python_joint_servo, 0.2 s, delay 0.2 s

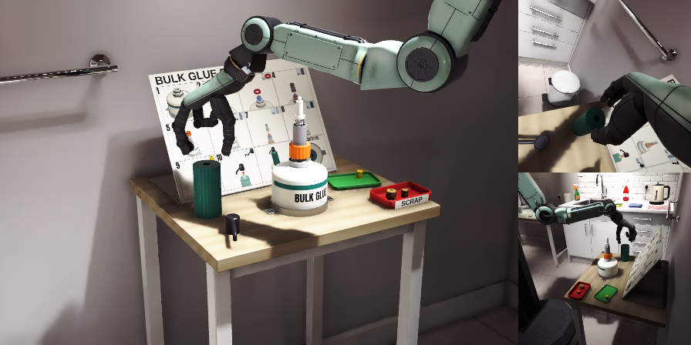R joints -24 18 81 10 -64 -18, 619 299 152, -1 -1 -100, 76 65 -1, 65, tips 19 14 148, 31 98 150, 8 99 150, -14 49 80. Torso joints 768. Camera -647 963 607, 80 -50 -34, -53 -85 -1
arm.servo_j([-0.424, 0.311, 1.417, 0.181, -1.118, -0.309])
arm.gripper.move(0.065)
arm.move_thumb(0.019, 0.014, 0.148)
arm.move_index(0.031, 0.098, 0.150)
arm.move_middle(0.008, 0.099, 0.150)
arm.move_ring(-0.014, 0.049, 0.080)
torso.move(0.768)

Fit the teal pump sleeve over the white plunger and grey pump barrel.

arm.servo_j([-0.422, 0.308, 1.401, 0.193, -1.090, -0.324])
arm.gripper.move(0.066)
arm.move_thumb(0.019, 0.015, 0.148)
arm.move_middle(0.008, 0.098, 0.150)
arm.move_ring(-0.013, 0.048, 0.079)
